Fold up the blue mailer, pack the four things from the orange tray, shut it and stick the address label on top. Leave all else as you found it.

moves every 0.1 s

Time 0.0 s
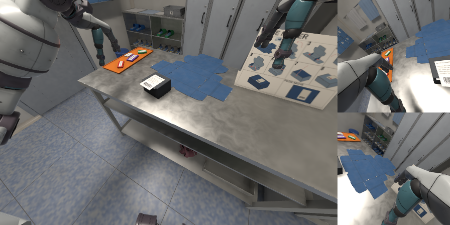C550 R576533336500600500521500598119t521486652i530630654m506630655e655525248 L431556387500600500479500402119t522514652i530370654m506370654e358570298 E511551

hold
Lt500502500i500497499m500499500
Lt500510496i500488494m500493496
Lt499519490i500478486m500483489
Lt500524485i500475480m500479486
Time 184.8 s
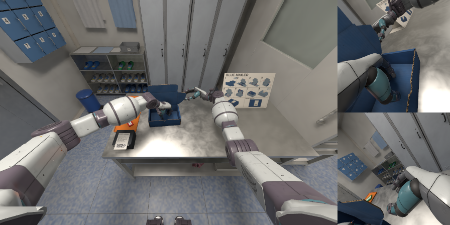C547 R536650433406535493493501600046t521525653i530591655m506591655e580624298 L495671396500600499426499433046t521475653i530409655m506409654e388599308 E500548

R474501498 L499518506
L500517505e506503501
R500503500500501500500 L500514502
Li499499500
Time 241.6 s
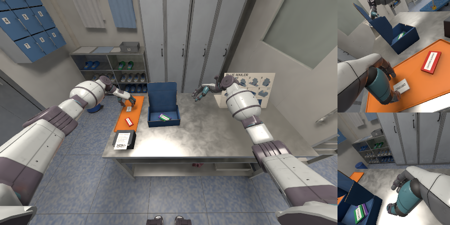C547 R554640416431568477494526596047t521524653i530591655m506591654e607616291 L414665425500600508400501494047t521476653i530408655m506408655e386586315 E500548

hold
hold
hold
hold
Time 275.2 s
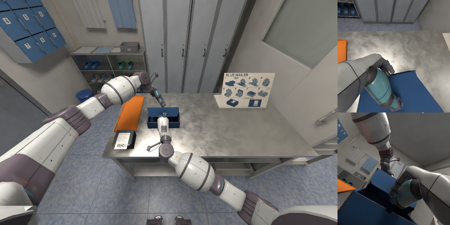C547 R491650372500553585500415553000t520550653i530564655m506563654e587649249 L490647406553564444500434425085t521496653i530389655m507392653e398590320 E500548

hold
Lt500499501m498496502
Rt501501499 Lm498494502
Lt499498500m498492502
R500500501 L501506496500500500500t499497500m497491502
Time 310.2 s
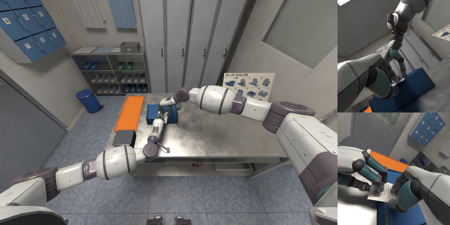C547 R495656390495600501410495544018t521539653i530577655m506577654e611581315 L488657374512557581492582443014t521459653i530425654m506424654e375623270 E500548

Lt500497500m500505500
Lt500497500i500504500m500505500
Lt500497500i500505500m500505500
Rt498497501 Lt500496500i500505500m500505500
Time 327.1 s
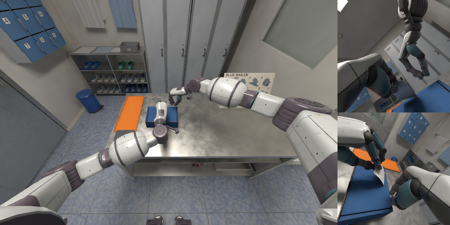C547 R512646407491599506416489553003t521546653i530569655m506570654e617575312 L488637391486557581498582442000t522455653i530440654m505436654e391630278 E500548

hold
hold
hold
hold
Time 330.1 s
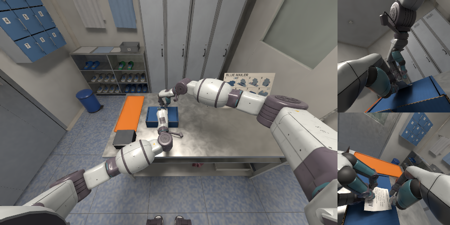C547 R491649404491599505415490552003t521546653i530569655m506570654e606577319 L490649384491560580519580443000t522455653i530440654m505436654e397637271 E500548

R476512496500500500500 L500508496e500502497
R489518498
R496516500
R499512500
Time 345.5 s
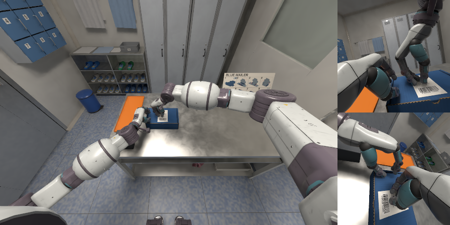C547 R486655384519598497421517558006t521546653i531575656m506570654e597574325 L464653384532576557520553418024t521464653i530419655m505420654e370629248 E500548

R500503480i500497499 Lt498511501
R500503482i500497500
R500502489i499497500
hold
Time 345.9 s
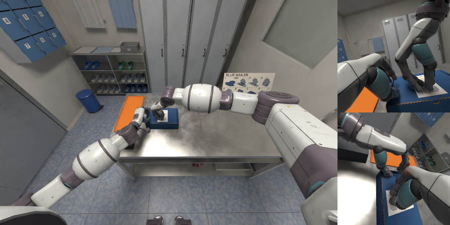C547 R486655378519598497421517558004t521546653i530571655m506570654e600575323 L464653384532576557520553418025t521465653i530419655m505420654e370629248 E500548

R500502500i499498499 Lt498510501
hold
Lt498509501
R500503500
R500504500
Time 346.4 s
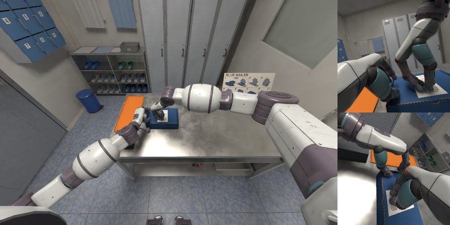C547 R486655378519598497421518558003t521546653i529569654m506570654e600575323 L464653384532576557520553418025t521465653i530419655m505420654e370629248 E500548

Lt498508502
R501504502
R501503508
R501503515i501502501 Lt498508501
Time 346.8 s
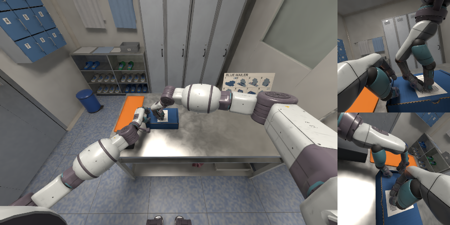C547 R486656381519598497421518558002t521546653i530567654m506570654e599575323 L464653384532576557520553418024t521464653i530419655m505420654e370629248 E500548

R500502519
R500502519i501504502
R500502519i500505502e492496504
R500503519e492496504
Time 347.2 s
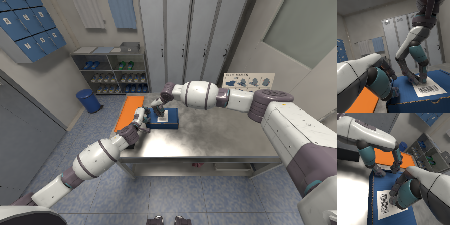C547 R486655388519598496420518558002t521546653i530567654m506570654e596575325 L464653384532576557520553418024t521464653i530419655m505420654e370629249 E500548

R501503519i500506502
R500503518i500506502
R501503519i500507502
R501503518i500508502
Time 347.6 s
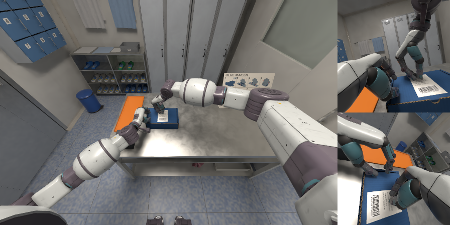C547 R486655396519598496420518558002t521546653i530567654m506570654e593574327 L464653384532576557520553418024t521464653i530419655m505420654e370629249 E500548

R501504512
R500504505i500509502
hold
Ri500510503
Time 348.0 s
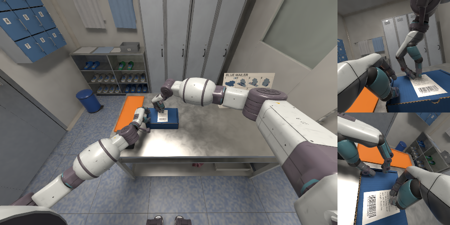C547 R486655397519598496420518558003t521546653i530567653m506570654e592574327 L464653384532576557520553418024t521464653i530419655m505420654e370629249 E500548

R501501500501501500500 L500502501t498512502i500498500m500497501
R502491495504504503500i500510503 L498491500499501500500t498516501i500494500m500494500
R503483487508507505500 L495480498499503502500t498521501i500491500m501491501
R506484475513511509500i500501500 L490476493499510505500t499519499i500489500m501489500
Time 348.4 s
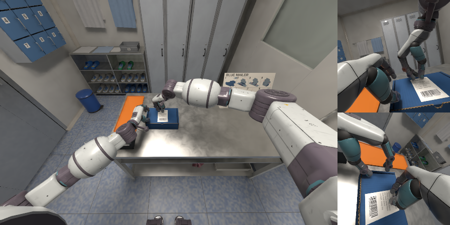C547 R487650393514599503424508565007t521546653i530577656m506570654e598574324 L463647382533577555516553417048t519481654i530412655m506412655e367626249 E500548

R507492465517515512500i500494499 L486481487498517508500t501506499i500489500m500489500e452447510
R507500460518517513500i500493498 L483488484497520509500t502502499i500489500m500489500e450438509
R505499461518517514500 L483492484497520509500t502502500i500489500m500489500e455436509
R505499462519517514500 L483494484497521509500t501507500i500489500m500489500
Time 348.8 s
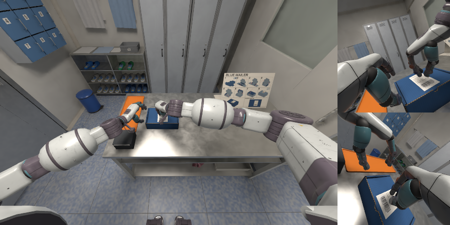C547 R489648379499596528444476579004t521546653i530570654m506570654e613588310 L456642376535583544485551415068t521487653i530398655m506398655e348603254 E500548

R505503462519517514500 L483497483496522510500t500510500i500489500m500489500e467437509
R503507467518516513500 L484495485497520509500t500511500i500489500m500489500e475444507
R500514472516514511500 L485494487497517508500t500511500i500489500m500489500e482451507
R498519477515513509500 L487496488497515507500t500511500i500490500m500489500e486455508
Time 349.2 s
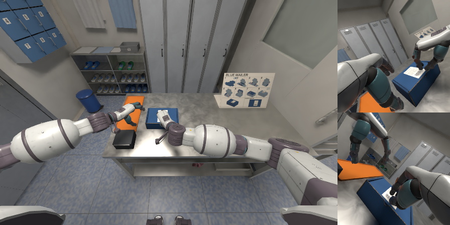C547 R490650367491585552469448580004t521546653i530570654m506570654e615610291 L449640370533589532456545422096t521500653i530383655m506384655e337580257 E500548

R497523482513511508500 L489499490497514506500t500511500i500490500m500489500e489460509
R496523487511510507500 L490499492497512505500t500510499i500490499m500489500e492465510
R496524489509509506500e483529478 L491499492497511505500t500508498i500492498m500491499e494467510
R495523490508508505500e483524481 L492499492498511505500i500496499e496469509
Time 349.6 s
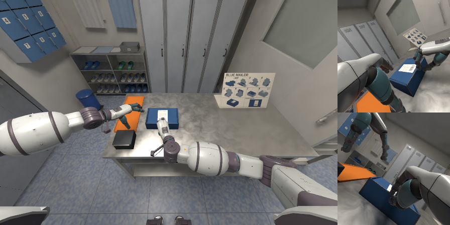C547 R488658361491575565486434574004t521546653i530570654m506570654e610625279 L445640365531592524439538430119t521512652i530372654m506371654e334565260 E500548

R497519496506505504500e487516487 L492498492498511505500e497473508
R498517500503503502500e491510493 L491501492498510505500m500499500e498481505
R499515504502502501500 L491502492498510505500e499490501
R499513506502502501500 L491501492497512506500e499497499
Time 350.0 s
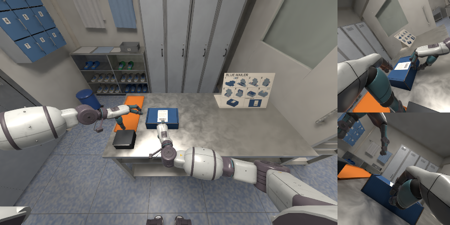C547 R487665362492571569491430571004t521546653i530570654m506570654e605630275 L441639362527595518427532440119t521514651i530370654m506370654e333557261 E500548

R499513510 L489502488497516508500
R499512515 L487504484497519509500
R500506520 L484503484497521510500
R500503520 L484506483496522510500
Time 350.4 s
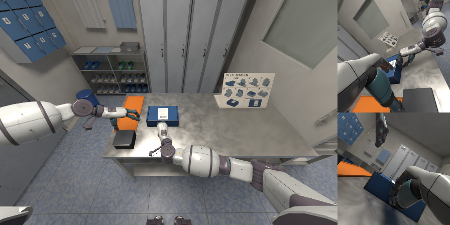C547 R487668369492571570492429570004t521546653i530570654m506570654e602631276 L434641355518598509409519463119t521514651i530371654m506369654e332557261 E500548

R501501520m500500501e497495510 L484508483496522511500
R500500521e497494511 L484509483496521511500
R500500521e496495510 L484509483496521511500
R501499516e498496507 L485509484497519510500
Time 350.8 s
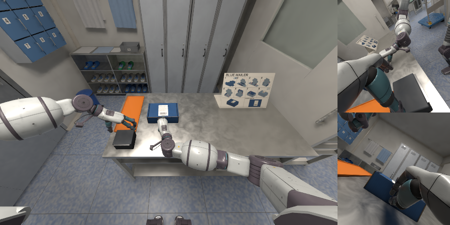C547 R487669378492571570492430571003t521546653i530570654m506570655e601629281 L427644347504600502400504493119t521514651i530371654m506369654e333557263 E500548

R507493499e509496500 L490506491498512507500
R514484485498498500500e522491494
R524472483494495502500e539478495
R533460491490492504500e552462500
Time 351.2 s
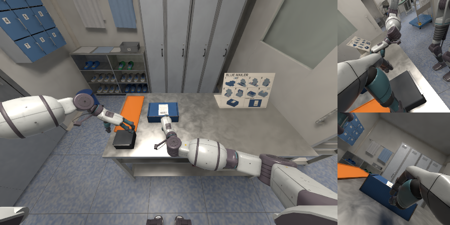C547 R495659373488574566490433574003t521546653i530570654m506570655e610624280 L425645346500600500400500500119t521514651i530371654m506369654e334557265 E500548

R538457497487489504500e558450503
R539458500485489504500e558443503
R542460505485490504500e554439500
R546465509486491504500e550438496
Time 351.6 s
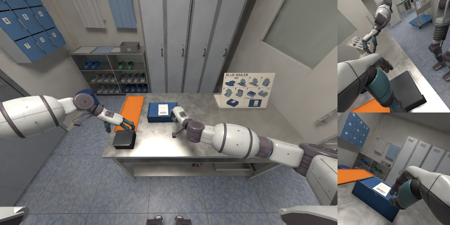C547 R511643373475585547482448584003t521546653i530570654m506570655e633602280 L425645346500600500400500500119t521514651i530371654m506369654e334557265 E500548

R550474513487494504500e543442492 L500500499
R553482518488496503500m500500499e536448490
R554487522489497503500e530452490
R554491522489498502500e525454491
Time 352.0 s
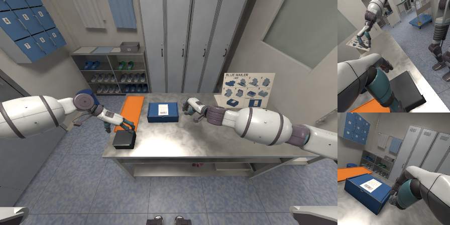C547 R533636379468590531479462590003t521546653i530570654m506570654e648579276 L425645345500600500400500500119t521514651i530371654m506369654e334557265 E500548

R554490523490499502500e520456492
R553488523490499502500e516456494
R552491521490498502500e512458497
R549491521491498502500e509460500
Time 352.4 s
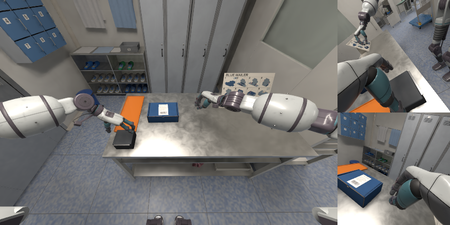C547 R555633387465592517477474594003t521546653i530570654m506570654e655562273 L425645346500600500400500500119t521514651i530371654m506369654e334557265 E500548

R546492520492499501500e506465502
R541492518492500501500
R535493515493500501500
R520495508
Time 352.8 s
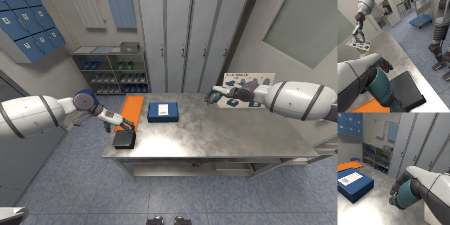C547 R571629393463593508477483596003t521546653i530570654m506570654e657549273 L425645345500600500400500500119t521514651i530371654m506369654e334557264 E500548

hold
hold
hold
hold
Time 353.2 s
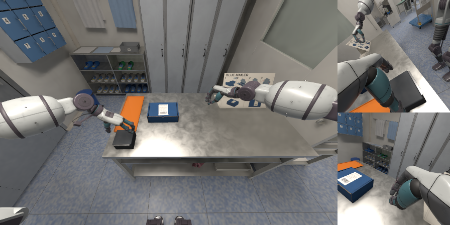C547 R571629393463593508477483596003t521546653i530570654m506570654e657549273 L425645345500600500400500500119t521514651i530371654m506369654e334557265 E500548

hold
R499500500
hold
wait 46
Lt500501500i500497499
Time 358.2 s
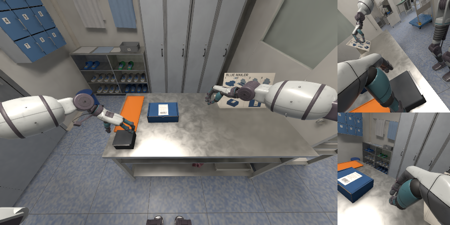C547 R571629393463593508477483596003t521546653i530570654m506570654e657549273 L425645345500600500400500500119t521514651i530371654m506369654e334557265 E500548

Lt501509497i500488495m500494497
Lt500519490i500477486m500483489
Lt502525483i500476481m500480485
Lt500521482i500482482m500481484
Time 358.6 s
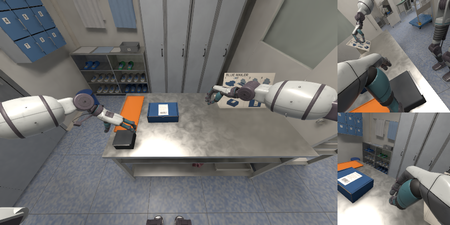C547 R571629393463593508477483596003t521546653i530570654m506570654e657549273 L425645345500600500400500500119t522532642i530351642m506355644e334557265 E500548

Lt499512488i500490489m500488490
Li500495495m500490492
hold
Lt500500499i500501500m500499499
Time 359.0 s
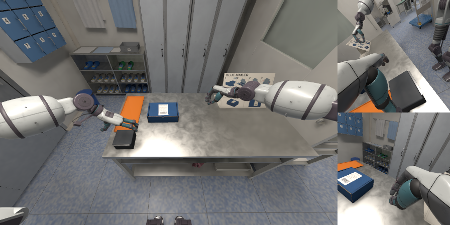C547 R571629393463593508477483596003t521546653i530570654m506570654e657549273 L425645345500600500400500500119t521544631i530340631m506340632e334557265 E500548

L499506500500500496500t500496502i500505504m500506505
L498516500500501491500t501493507i500508508m500510509
L496523500500501489500t500490509i500510509m500511510
L496524500500501489500t500489509i500511509m500505504
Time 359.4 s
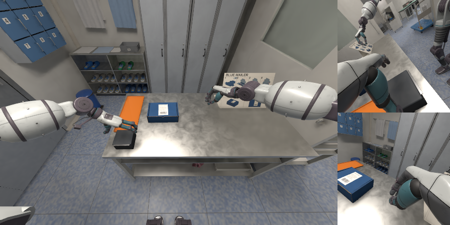C547 R571630393463593508477483596003t521546653i530570654m506570654e657549273 L425650345510599500401510501119t521538637i530348638m506349640e334560264 E500548

L497522500500500492500t500496504i500505505m500504504
L499521500i500504504m500503503
L501520500t500501500e503505505
L501520499t500499500i500502501m500502501
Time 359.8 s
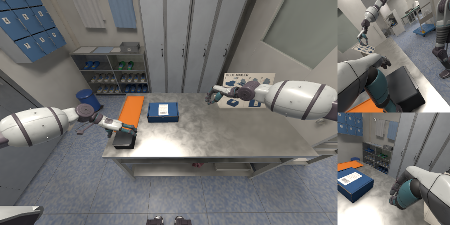C547 R571629393463593508477483596003t521546653i530570654m506570654e657549273 L425660345518598499402518501119t522533641i530355644m506354645e335564264 E500548

L500519500t500498501
L500520499t500498501
L499514500t500498501i500502501m500502501
L499506500t500498500i500499500m500500501
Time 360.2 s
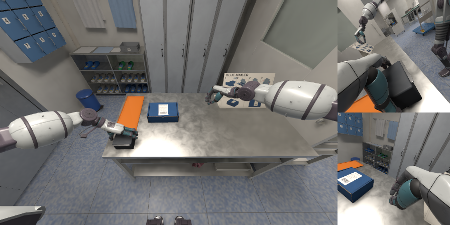C547 R571629393463593508477483596003t521546653i530570654m506570654e657549273 L425667345518598499402518500119t521530642i530356644m506355645e337567266 E500548

Lt500499500i500499500m500499500
Lm500499499
hold
hold
Lt500498502i500504503m500502502
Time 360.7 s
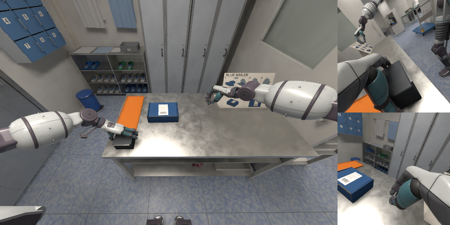C547 R571629393463593508477483596003t521546653i530570654m506570654e657549273 L425667345517598499402517500119t521529643i530355644m506355645e337567266 E500548

Lt500495504i500508505m500506505
Lt500491505i500511506m500509506
Lt500489506i500511506m500511506
Lt500492505i500501500m500511505
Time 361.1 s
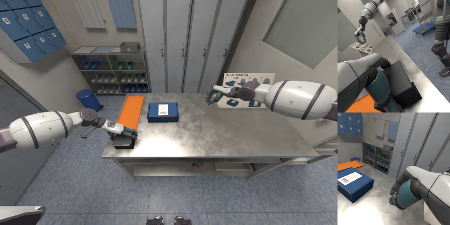C547 R571629393463593508477483596003t521546653i530570654m506570654e657549273 L425667345518598499402518500119t521521648i530362649m506363651e337567266 E500548

Lt500495503m500511503
Lt501502499m500511502
Lt501498501i500504502m500498500
Lt501482505i500513505m500503501
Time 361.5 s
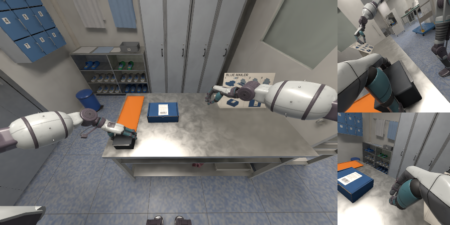C547 R571629393463593508477483596003t521546653i530570654m506570654e657549273 L425667345518598499402518501119t522518650i530362648m506370654e337568266 E500548

L499501500t500465506i500522506m500508501
Lt501458505i499528507m500514501
Li499528507m500515501
Lt500467503m500516501
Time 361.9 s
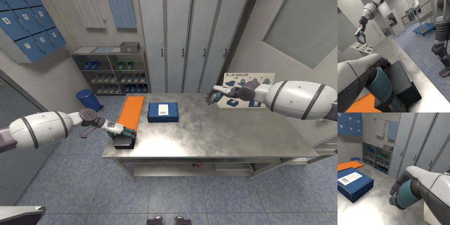C547 R571629393463593508477483596003t521546653i530570654m506570654e657549274 L425667345518598499402518500119t521507653i530364649m506370654e337568266 E500548

Li499528507
hold
hold
L508498501501501501500
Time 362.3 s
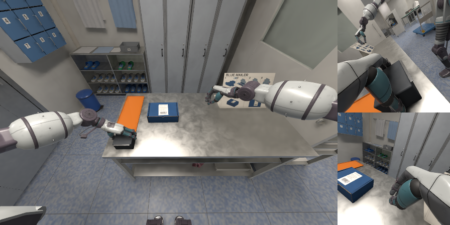C547 R571629393463593508477483596003t521546653i530570654m506570654e657549273 L425667345519598499402519501119t521508653i529364650m506371654e337568266 E500548

L518495502
L531495504500502501500
L543496505500503501500t501461504i500523505m500509500e512506523
L546496506e513505525
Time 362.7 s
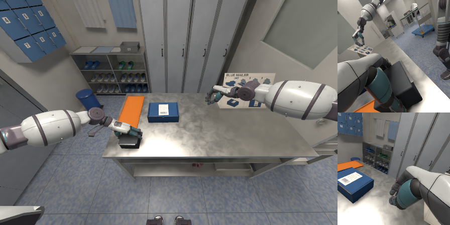C547 R571629393463593508477483596003t521546653i530570654m506570654e658549273 L437667346519598499402519504119t521511652i530367651m506373654e340570270 E500548

L545496505501502502500e514505524
L542496505501503501500e515507524
L542496505501503501500e516507525
L542496506500502501500e517507526
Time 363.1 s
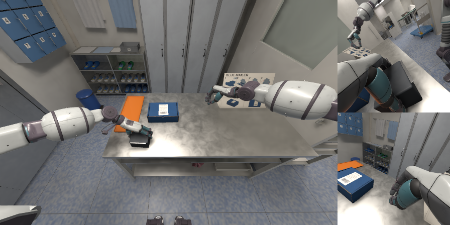C547 R571629393463593507477483596003t521546653i530570654m506570654e657549274 L454667348518598498402518508119t521510652i530367651m506372654e346574280 E500548

L543496507500502501500e518507526
L544496508501502501500e520506527
L544496508501503501500e522506527
L543496509501503501500e523505528
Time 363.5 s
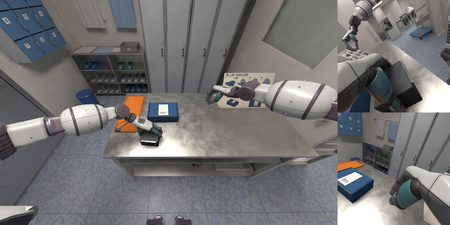C547 R571629393463593508477483596003t521546653i530570654m506570654e657549274 L470667351518598497402518512119t521510652i530367651m506372654e355578291 E500548

L542496510501502501500e524505528
L542496510501502501500e525505527
L542495510501502501500e527504527
L542495510501502501500e529503527
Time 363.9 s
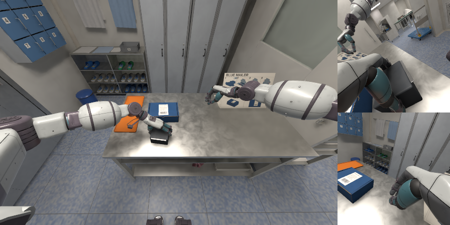C547 R571629393463593508477483596003t521546653i530570654m506570654e657549273 L487667354518598496403519516119t521510652i530367651m506372654e365581301 E500548

L542495511501503501500e530503527
L542495511501503501500e531503526
L542495510501502501500e532502525
L542495510501502501500e532501524
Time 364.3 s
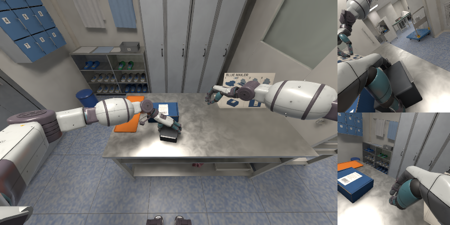C547 R571629393463593508477483596003t521546653i530570654m506570654e657549273 L503667358518598496404519520119t521510652i530367651m506372654e378584310 E500548

L542495510501502501500e533501523
L537496508e529501519
L530496505501501501500e523499515
L520498503t502463504i498524506m500511501
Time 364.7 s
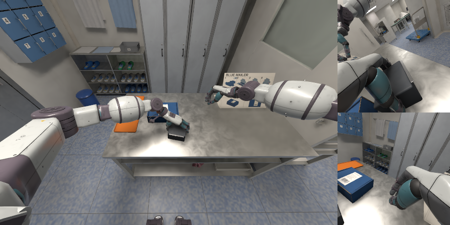C547 R571630393463593507477483596003t521546653i530570654m506570654e657549273 L516667360518598495404519523119t521510652i530367650m506372654e390586317 E500548

L512500501
L507501500
L505501500
hold
